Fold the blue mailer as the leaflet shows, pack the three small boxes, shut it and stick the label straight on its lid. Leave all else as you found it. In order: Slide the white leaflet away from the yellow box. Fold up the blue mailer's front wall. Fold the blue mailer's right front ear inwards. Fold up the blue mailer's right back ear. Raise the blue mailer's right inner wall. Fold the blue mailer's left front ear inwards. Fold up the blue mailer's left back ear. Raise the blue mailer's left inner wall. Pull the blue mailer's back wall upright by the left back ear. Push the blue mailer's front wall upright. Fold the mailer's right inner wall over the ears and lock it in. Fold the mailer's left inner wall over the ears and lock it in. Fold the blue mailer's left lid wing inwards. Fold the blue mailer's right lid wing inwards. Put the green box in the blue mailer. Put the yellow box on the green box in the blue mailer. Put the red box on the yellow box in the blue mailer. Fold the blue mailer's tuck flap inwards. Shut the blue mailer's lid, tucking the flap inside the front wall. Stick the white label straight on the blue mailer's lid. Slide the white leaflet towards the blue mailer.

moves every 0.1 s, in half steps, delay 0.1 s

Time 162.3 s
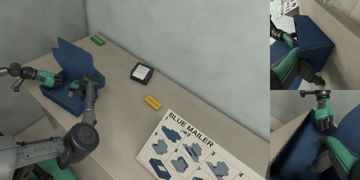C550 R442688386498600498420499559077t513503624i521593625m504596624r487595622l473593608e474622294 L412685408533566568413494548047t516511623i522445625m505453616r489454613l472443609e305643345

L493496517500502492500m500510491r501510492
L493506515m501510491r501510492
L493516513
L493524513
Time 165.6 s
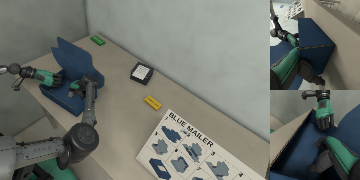C550 R442688385498600498420499560079t514503624i521593625m504600624r487595622l473593608e474622294 L413685408542565563416502554043t516510623i522445625m505459611r490459608l472443609e303640349

L495534507m500500502r500501500
L495538507m500500503
L495540505
L497542506r500503499
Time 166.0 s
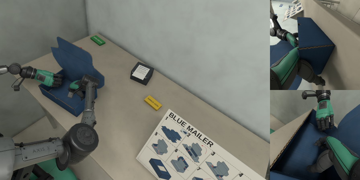C550 R442688385498600498420499560079t514503624i521593625m503600624r487595622l473593608e474622294 L412685408541566563415502553044t516510623i522445625m505458613r490458609l472443609e303640349

L497542506m500502499r500504498
L497542506502502492500m500503498r500505497
hold
hold
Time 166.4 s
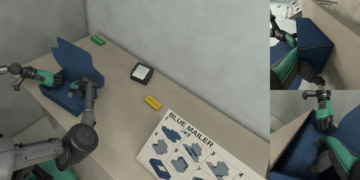C550 R442688385498600498420499560078t513503624i521593625m503600624r487595622l473593608e474622294 L412686408540566564416499554043t516510623i522445625m505458613r490459609l472443609e304640349

L499526504497506485500m500501499r500501499
L500510502494510480500m500500499r500501500
L502496502492512478500t500501500m500499500r500499500
L502480502490512480500t500502500i500498500m500498501r500498501l500498500
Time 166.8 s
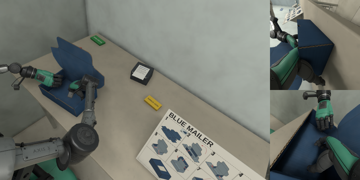C550 R442688385498600498420499560079t514503624i521593625m504599624r487595622l473593608e474622294 L413685407545566561418502557043t516510623i522445625m505458613r490460609l472443609e303639351

R506532491 L500464500486510487500t500502499i500497500m500497501r500497501l500497500
R506534491 L501452494489504496500t500502499i500496500m500497501r500498500l500497500
R508536489 L500448490484496507500t500503499i500492500m500489504r500491503l500492500
L500450490481492513500t499501500i500483500m500473509r500478509l500487501
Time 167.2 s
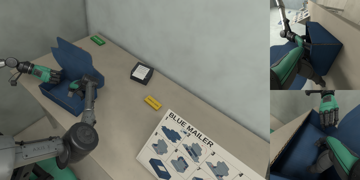C550 R441689386498600498420499559080t515500624i521593625m505597624r487595622l473593608e474622294 L412678406549569553420512559050t516513622i522441625m505454614r490456610l472440609e300636353

R508538489 L499450494481488515500t499500500i500477500m500468509r499465510l499478501
L497452495481486515500t499499500i499476500m499468506r499467507l500479500
L489458502479484514500i499480500m499480503r499479503l499479497
L482466511475484512500t500499500m499486501r499485501l501487496
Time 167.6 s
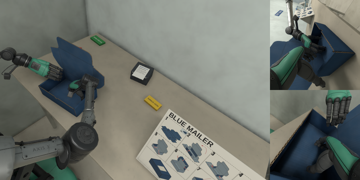C550 R441689386498600498420499559080t515500624i521593625m505597624r487595622l473593608e474622294 L410668404537580547414510550083t515513623i521413626m505416625r489418621l471415610e299633357

L471476521472480507500r499490500
L464482528471478504500i500499500m500496500
L461488533471476503500m500498500
L461488533471476503500t500499501
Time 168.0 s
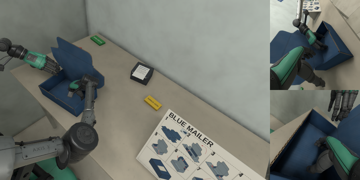C550 R441689386498600498420499559080t515500624i521593625m505597624r487595622l473593608e474622294 L403663407528589536408515536091t515512623i521405626m504407625r488406622l473408608e298631359

L461490533471476503500t500498501
L461488533471478503500t500497501
L459490535471478503500t500496501
L459488535471476503500t500496501
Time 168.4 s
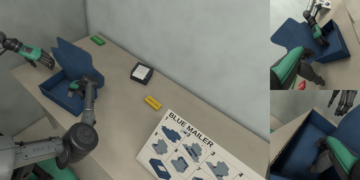C550 R441689386498600498420499559080t515500624i521593625m505597624r487595622l473593608e474622294 L393660413522596519403519515088t515509624i521405626m504406625r488405622l473408608e294627361

L461490533469476502500t500496501
L461488533471476503500t500495500
L461488535471476503500t500495500
L461490533473478503500t500496500
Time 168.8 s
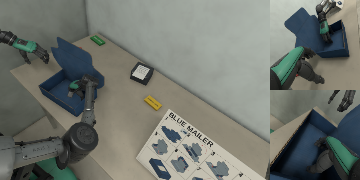C550 R441689386498600498420499559080t515500624i521593625m505597624r487595622l473593608e474622294 L384658418519598502402519494082t515503625i521405626m504406625r488405622l473408608e292625362

L475494522481486502500t500498500
L492500511
hold
hold
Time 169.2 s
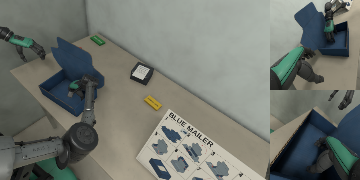C550 R441689386498600498420499559080t515500624i521593625m505597624r487595622l473593608e474622294 L381657421519598495403518487080t515501625i521405626m504406625r488405622l473408608e291623363

hold
hold
hold
L505504505
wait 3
L511502516489490494500
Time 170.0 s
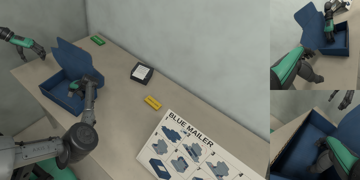C550 R441689386498600498420499559080t515500624i521593625m505597624r487595622l473593608e474622294 L381657421519598496402518487080t515501625i521405626m504406625r488405622l473408608e292624363

R508540489 L519500530478482488500
L523500537470478484500
R508542489 L523502537470476484500
L523504537470476484500
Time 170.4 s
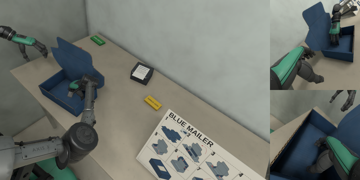C550 R441689386498600498420499559080t515500624i521593625m505597624r487595622l473593608e474622294 L384657424526595486406522475080t515501625i521405626m504406625r488405622l473408608e296626364

L523502537472476484500
L523502537472476484500
R511542488 L523502537472476484500
L523504537472476484500
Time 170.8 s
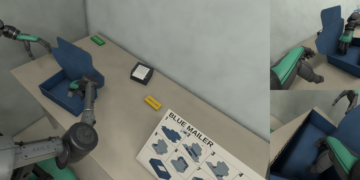C550 R441689386498600498420499559080t515500624i521593625m505597624r487595622l473593608e474622295 L389656431542586471415526453080t515501625i521405626m504406625r488405622l473408608e304629366

L524504535472476484500
L524504535472476484500
L524504535473476482500
L524504535473476482500
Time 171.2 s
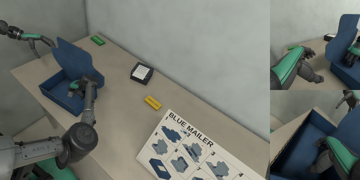C550 R441689386498600498420499559080t515500624i521593625m505597624r487595622l473593608e474622294 L393656436555576464426524438080t515501625i521405626m504406625r488405622l473408608e308630367

L524504535472476484500
L522504533472478484500
L524504533472476484500
L524506533472476484500
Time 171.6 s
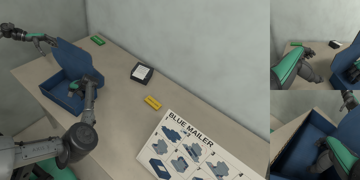C550 R441689386498600498420499559080t515500624i521593625m505597624r487595622l473593608e474622294 L398655443571559460441518421080t515501625i521405626m504406625r488405622l473408608e316632368

L524506533472476484500
L524506531472478484500
L525506527474478485500
L530504516480478488500
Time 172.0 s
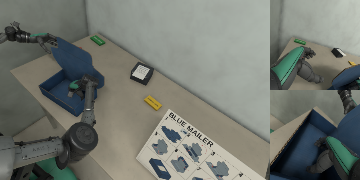C550 R441689386498600498420499559080t515500624i521593625m505597624r487595622l473593608e474622294 L402655448581545462454508411080t515501625i521405626m504406625r488405622l473408608e320632368

L533504506485480491500
L538504491491484496500
L539506479494486499500
L529504467498486500500
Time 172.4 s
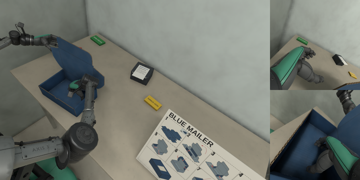C550 R441689386498600498420499559080t515500624i521593625m505597624r487595622l473593608e474622294 L409655449589534470468500405080t515501625i521405626m504406625r488405622l473408608e321636364

L514506462500486500500
L494506456500484500500
L479506451500482500500
L472508446498476500500
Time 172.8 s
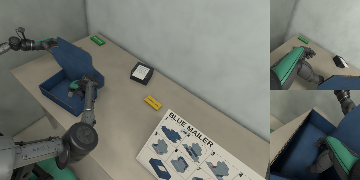C550 R441689386498600498420499559080t515500624i521593625m505597624r487595622l473593608e474622295 L409655441592534480479500402080t515500625i521405626m504406625r488405622l473408608e313641354

L473508448498474500500
L484506466500482500500
Lt500503499
hold
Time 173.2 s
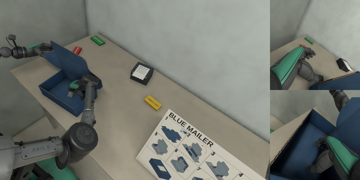C550 R441689386498600498420499559080t515500624i521593625m505597624r487595622l473593608e474622295 L404656433594534494493500400078t515498625i521405626m504406625r488405622l473408608e306643344

Lt500504499
Lt500504499
L505504493t500504499
L509504475498498500500t499505499
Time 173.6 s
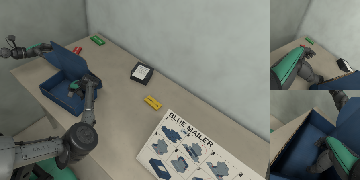C550 R441689386498600498420499559080t515500624i521593625m505597624r487595622l473593608e474622294 L404656433594534494493500400078t515499624i521405626m504406625r488405622l473408608e306643344

L521504463498504500500
L536502464500516500500
L550498473500524500500t501505500
L558498485500528502500
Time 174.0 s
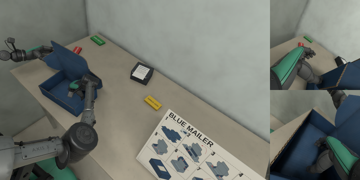C550 R441689386498600498420499559080t515500624i521593625m505597624r487595622l473593608e474622294 L408656426593534488487500401079t513499624i521405626m504406625r488405622l473408608e306643344

L565498492500526502500t503505500
L567500501500522500500t503504500
L567502511498514500500t503503500
L563504522498508502500t503501500
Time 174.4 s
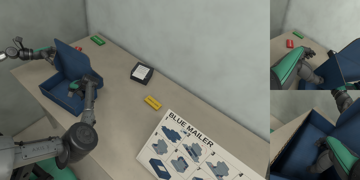C550 R441689386498600498420499559080t515500624i521593625m505597624r487595622l473593608e474622294 L418655423590534473472501404083t514504624i521405626m504406625r488405622l473407608e311642351

L561504532500504502500t503499500
L557504542
L544504537t502496501
L524504523t502495501
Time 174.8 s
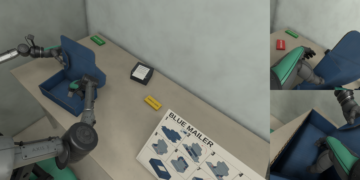C550 R441689386498600498420499559080t515500624i521593625m505597624r487595622l473593608e474622294 L430655429589534468466500406086t515506623i521405626m504406625r488405622l473407608e324640359

Lt502493501
Lt502492501
Lt502492501
Lt502492501
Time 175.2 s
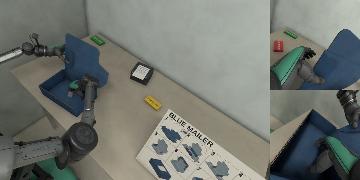C550 R441689386498600498420499559080t515500624i521593625m505597624r487595622l473593608e474622294 L432655430589534469467500406084t515504624i521405626m504406625r488405622l473407608e325640359

hold
Lt502492501
hold
L502504502500500500500
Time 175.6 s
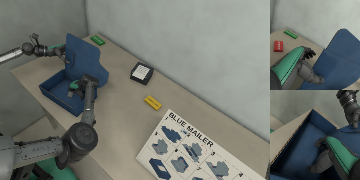C550 R441689386498600498420499559080t515500624i521593625m505597624r487595622l473593608e474622295 L432655430589534469467500406082t515503624i521405626m504406625r488405622l473407608e325640359

L487504485500506500500t501492501
L468502467500512500500
L451500460500516502500
L442498464501518504500t500497501
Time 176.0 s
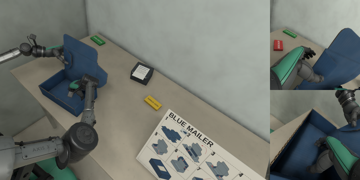C550 R441689386498600498420499559080t515500624i521593625m505597624r487595622l473593608e474622295 L427655425587534464462501408076t517497625i521405626m504406625r488405622l473407608e319641356

L431492476504520509500
L421486487506522513500t499500500
L416482494509522518500t499504499
L416482492512524521500t499505499
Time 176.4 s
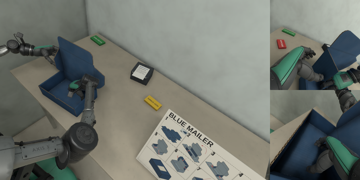C550 R441689386498600498420499559080t515500624i521593625m505597624r487595622l473593608e474622295 L415653420580540456451501413074t516495625i521405626m504406625r488405622l473407608e310639356

L427486480516524523500
R509538487 L438494461520522524500
R509524487 L454502442524522525500
R508506489 L465508430524520523500
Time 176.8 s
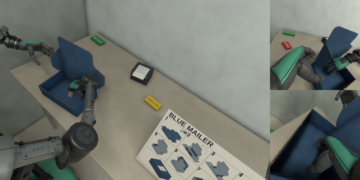C550 R441689386498600498420499559080t515500624i521593625m505597624r487595622l473593608e474622294 L399651415566556450439502421079t515500624i521405626m504406625r488405622l473406608e297632357

R508488491 L472508423524520523500
R503466493498502500500 L476508422526520523500
R494438497500508498500t500499500i500501500 L485506430526522521500
R489422496502512498500 L498510436527522519500
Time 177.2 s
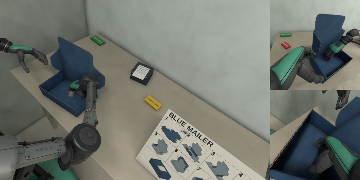C550 R443686384498600497420500560079t515500624i521594625m504595625r487595622l473593608e476621293 L392653401549574455428504430079t515500624i521405626m504406625r488405622l473406608e285626353

R487414493504516499500e533470478 L516512448527524518500
R494414491504518501500 L531514457525524517500
R512426480504522503500 L542514463525524517500
R535444466503524507500 L546514464528524516500
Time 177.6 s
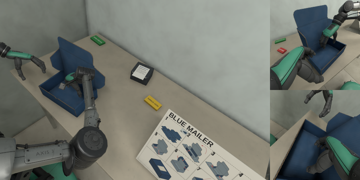C550 R440669383498600500426499568080t515499624i521594625m504594625r487595622l473593608e482616288 L393656390532588464418506443079t515500624i521405626m504406625r488405622l473406608e284623354

R561464451502528509500 L549514467528524514500
R579476442502530511500 L551514469528526514500
R589484440502530513500 L551516477526526513500
R589488442502530513500 L552516486524528513500
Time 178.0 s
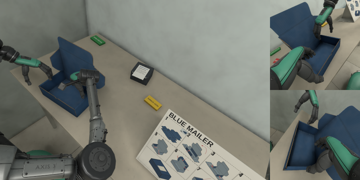C550 R453660373493600503443493582080t515499624i521594625m504594625r487595622l473593608e490611269 L404659383515597479408506462079t515500624i521405626m504406625r488405622l473406608e295629360

R583490449499530514500 L554520496522530510500
R579490458497530516500 L556520505521532508500
R573492469497530516500e509472453 L557522513519532506500
R567494478497530518500e507476465 L558524517517532505500
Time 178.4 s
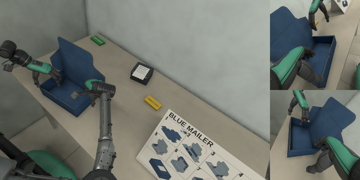C550 R467658364484599505460489591080t515499624i521594625m504594625r487595622l473593608e492607257 L413663383506599491402504480079t515500624i521405626m504406625r488405622l473406608e305631364

R562496488496530520500 L550530518515530505500
R560496493496530520500 L542536514513526505500
R558498495496530520500 L528546512509516504500
R552498494496530520500 L519554508506510501500
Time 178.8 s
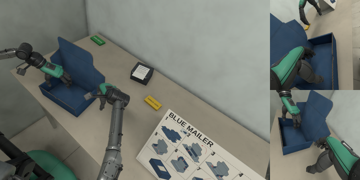C550 R480657361473596507481487597080t515499624i521594625m504594625r487595622l473593608e493603252 L423668387501600501400501501079t515500624i521405626m504406625r488405622l473406608e318632368

R533498496497520514500 L509560508
R515498499 L505562507
L504560511
L508554514
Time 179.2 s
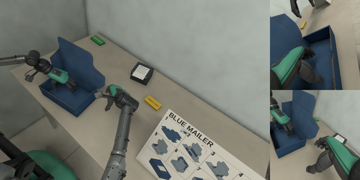C550 R487656361465593510497488599080t515499624i521594625m504594625r487595622l473593608e493603250 L426680388500600503400500506079t515500624i521405626m504406625r488405622l473406608e321634367

L506540513
L505528507
L500524502
L496528501
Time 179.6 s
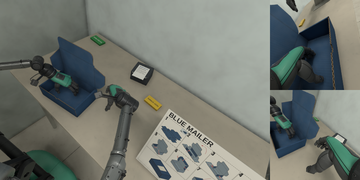C550 R487656361465593510496488599080t515499624i521594625m504594625r487595622l473593608e493603250 L428688391501600503400501506078t515500624i521406626m505408625r488405622l473406608e324635366

L496530501m499497501
hold
Lm499495500
Li500498499m499494500
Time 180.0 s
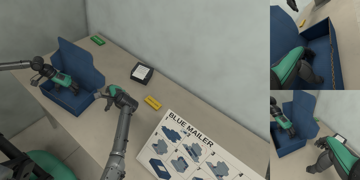C550 R487656360465593510496488599080t515499624i521594625m504594625r487595622l473593608e493603250 L428688390502600504400502506078t515502624i521407626m504409625r488405622l473406608e324635365

Li500497499
Lm500496501
L492530500t499498501
R503502505 Li500496500
Li500499500
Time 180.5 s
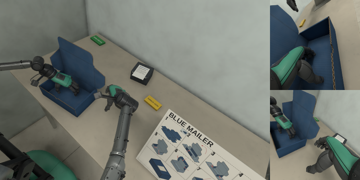C550 R487656360465593510496488599080t515499624i521594625m504594625r487595622l473593608e493603250 L428688391502600504400501505081t515502624i521405625m504406625r488405622l473406607e324635366

Li500501500
hold
R501502504 Lt499497500m500495502
hold
R506502511501504506500 L492532500
R513502527503512517500 L492534500t498497500m499495502
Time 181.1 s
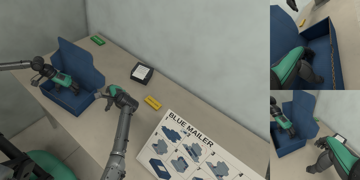C550 R487656361465593510496488599080t515499624i521594625m504594625r487595622l473593608e493603251 L428688391502600504400502505081t516502624i521405625m504406625r488405622l472406607e324636366

R519504538505520525500 L492538500
R520504543506524530500 L492540500t498496500
R522504543506524532500 L492542500
R522504543506522532500 Lm499494502
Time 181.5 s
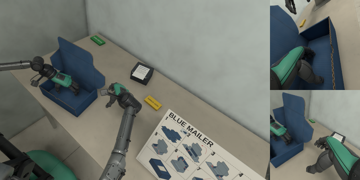C550 R489656366453587518510485598080t515499624i521594625m504594625r487595622l473593608e492607254 L429688391502600504400502505082t515503624i521405625m504407625r488405622l472406607e324636365

R520506545506522530500 Lt498494501
R520506545506524530500 Lm499493502
R520506543504524529500
R520506543504524529500 Lt498493501
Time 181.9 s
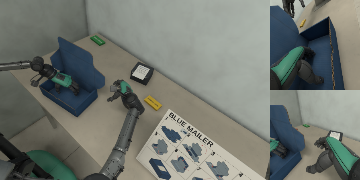C550 R492656375440574530528485595080t515499624i521594625m504594625r487595622l473593608e489612259 L429688390503600504400502505082t515503624i521405625m504407625r488405622l472406607e324636365

R518506544506522530500 Lm499492502
R518506544506522530500 Lt498492502
R520506543506524530500e489516526
R520506543504524529500 Lt498492501m499491502
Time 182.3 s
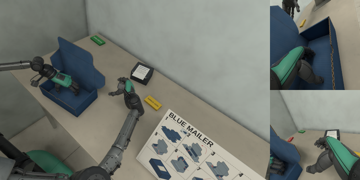C550 R495656383431559543545488588080t515499624i521594625m504594625r487595622l473593608e487617265 L429688390502600504400502505081t515503624i521405625m504407625r488405622l472406607e324636365

R518506542504524529500 Lt498492501
R512506543505522527500 Lt498491500
R503508539506520524500
R493506535505518517500 Lm499491501
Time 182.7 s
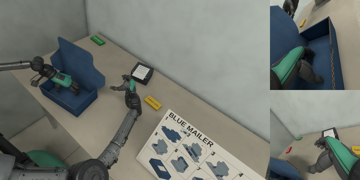C550 R498655391429542556560496580080t515499624i521594625m504594625r487595622l473593608e484620270 L429688390502600504400502505081t515502625i521405625m504407625r488405622l472406607e324635365

R480506531502516511500 Lm499491501
R468504526499514506500 Lt498491501
R462506515500514502500 Lt498490501m499491502
R464506499500514500500
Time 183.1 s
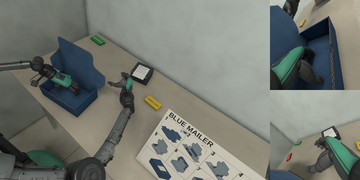C550 R494655397432535565569500572080t515499624i521594625m504594625r487595622l473593608e482623271 L428688390502600504400502505081t515502624i521405625m504406625r488405622l472406607e324635365

R467506479500516500500
R472502466500518500500
R470504457500520500500 Lm499490501
R470506453500524500500
